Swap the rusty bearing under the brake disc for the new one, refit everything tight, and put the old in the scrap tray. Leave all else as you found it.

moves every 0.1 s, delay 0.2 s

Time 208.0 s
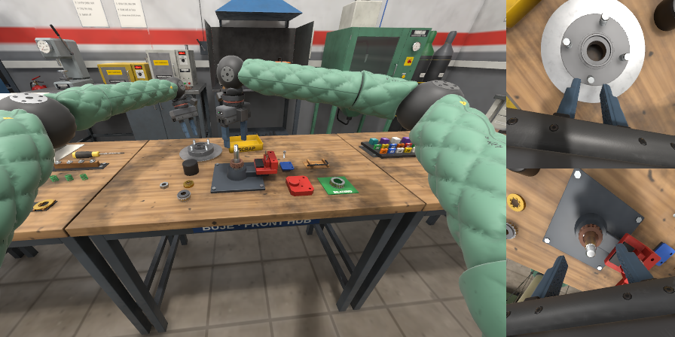C532 R486569399500600500564500577072e605526358 L428585458524595480436500423030e386531344 E494531

R501531499
R500527499
R500520498e496513504
R500513498e496508503
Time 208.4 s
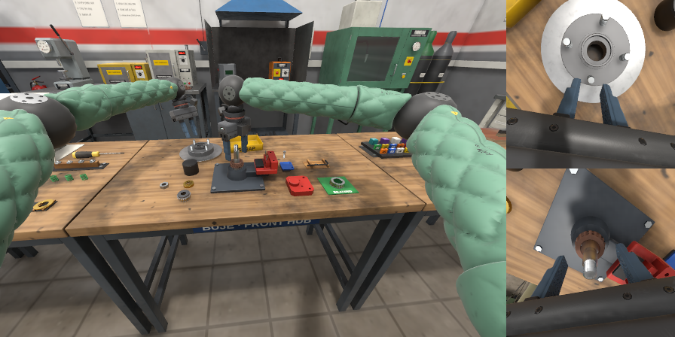C532 R486582399500600500564500577072e606533359 L428585458524595480436500423030e386531344 E494531

R500509499
R501505499
hold
hold
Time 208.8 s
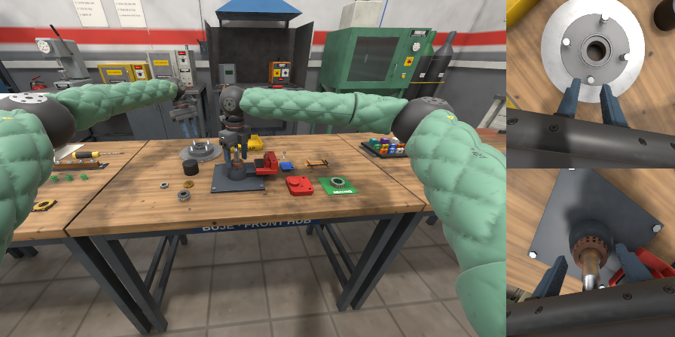C532 R486588399500600500564500577072e606535360 L428585458524595480436500423030e386531344 E494531

R500498499500500500460
R500498499500500500460
R500498499500500500460
R500498499500500500460
R500499499501500500460
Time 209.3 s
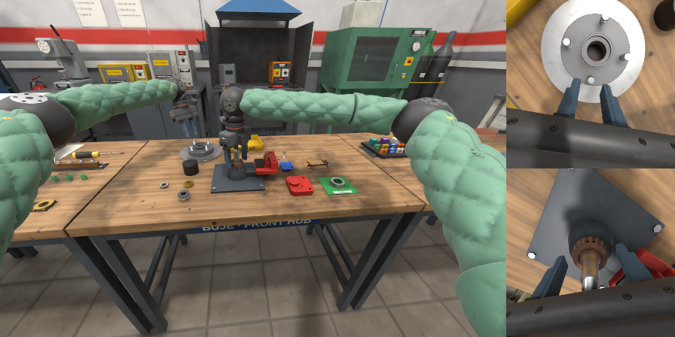C532 R486588399500600500564500577069e606536360 L428586458524595480436500423030e386531344 E494531

R501498499501500500490
R501499499500500500490
R501499499500500500490
hold
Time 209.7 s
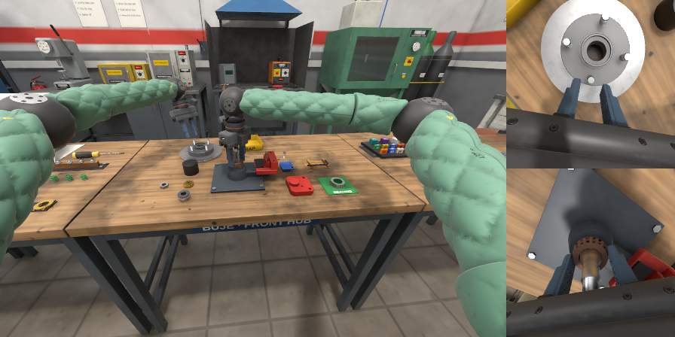C532 R486588399500600500564500577049e606536360 L428586458524595480436500423030e386531344 E494531

hold
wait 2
R500493499
R500485499
R500473499
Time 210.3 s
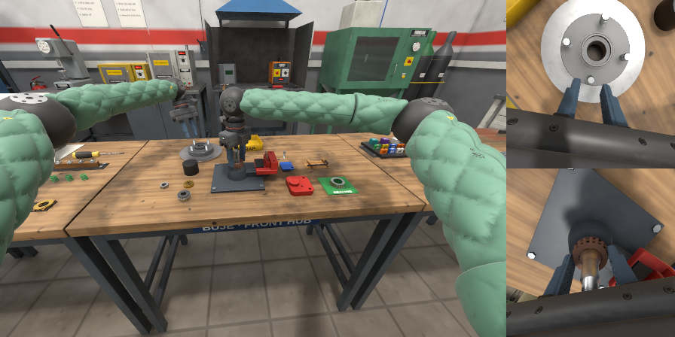C532 R486588399500600500564500577049e606536360 L428586458524595480436500423030e386531344 E494531

R500463499
R500457498e493484499
R500457499e492484499
R501462501e493486499
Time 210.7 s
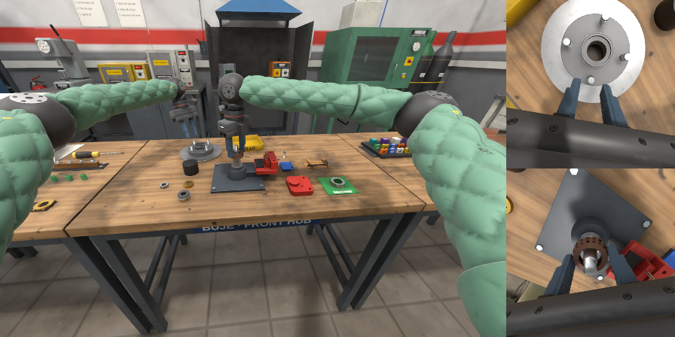C532 R486577399500600500564500577049e606532359 L428585458524595480436500423030e386531344 E494531

R503473503
R509485511
R516494520
R523504530
